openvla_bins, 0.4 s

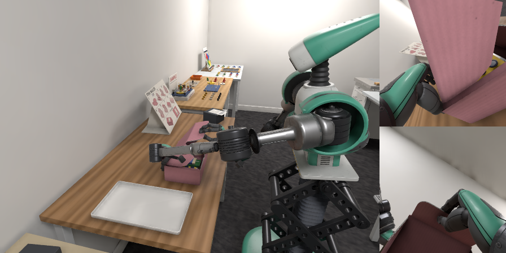R 53 29 1032, -99 -10 3, 8 -90 -42, 0, tips 15 39 123, 18 51 125, 4 52 124, -13 51 123, -27 54 109. L -114 168 1110, -10 69 71, -21 68 -70, 59, tips 15 -9 124, 21 -83 125, 4 -83 125, -12 -83 121, -27 -85 109. Base. Camera 1437, 1 -92 -40

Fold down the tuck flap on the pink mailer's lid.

132 152 138 128 130 125 0 127 123 132 128 131 130 128 128 128 128 128 127 128 129 128 128 128 128 128 128 128 150 129 126 128 128 128 128 128 128 128 128 128 128 128 128 128 128 128 128
